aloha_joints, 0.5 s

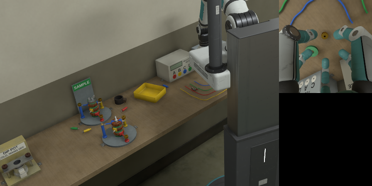R joints 5 55 103 1 23 -23, 561 -43 85, 0 0 -100, 95 30 0, 62, tips 0 -39 147, 37 -12 147, 23 31 146, -23 31 147, -37 -12 146. Torso joints 877. Base. Camera -1180 730 1078, 84 -16 -51, -27 -95 -14
[0.087, 0.953, 1.795, 0.010, 0.393, -0.403, 0.39, 0.000, -0.039, 0.147, 0.037, -0.012, 0.147, 0.023, 0.031, 0.146, -0.023, 0.031, 0.147, -0.037, -0.012, 0.146, 0.877, 0.000, 0.000, 0.000]

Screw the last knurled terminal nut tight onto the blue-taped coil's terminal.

[0.096, 0.974, 1.777, -0.002, 0.388, -0.407, 0.39, 0.000, -0.039, 0.147, 0.037, -0.012, 0.147, 0.023, 0.032, 0.146, -0.023, 0.031, 0.147, -0.036, -0.012, 0.146, 0.877, 0.000, 0.000, 0.000]
